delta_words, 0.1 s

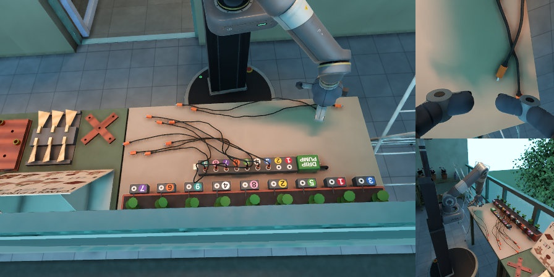R 380 925 539, 18 98 3, 35 -9 93, 24, tips 0 -25 158, 30 125 157, 0 22 160, -30 123 159. Base. Camera 1009, -6 91 41, 100 7 0

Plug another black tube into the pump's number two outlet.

R right 13 down 6 away 16 tipnear 3 cw 7 tipright 3 close 1t500500499i500500500m500500500r500503497 B500500500
